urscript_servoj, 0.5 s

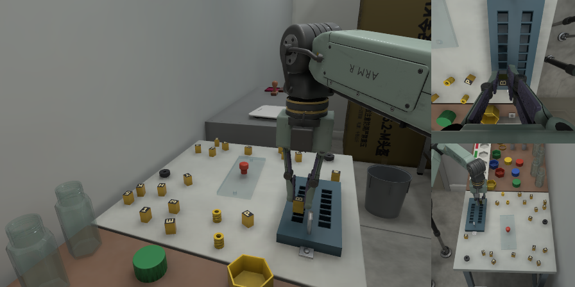R joints -105 105 63 131 61 99 40, 484 177 69, 0 0 -100, -96 -29 0, 18. Torso joints 476. Base. Camera 319 585 332, 62 -70 -36, -76 -65 -5
servoj([-1.8290, 1.8253, 1.1047, 2.2928, 1.0666, 1.7272, 0.7064])
rq_move(218)
set_torso([0.476])
set_base([0.000, 0.000, 0.0000])

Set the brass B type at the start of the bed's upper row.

servoj([-1.8296, 1.8188, 1.1139, 2.3003, 1.0772, 1.7219, 0.7036])
rq_move(227)
set_base([0.000, 0.000, 0.0002])
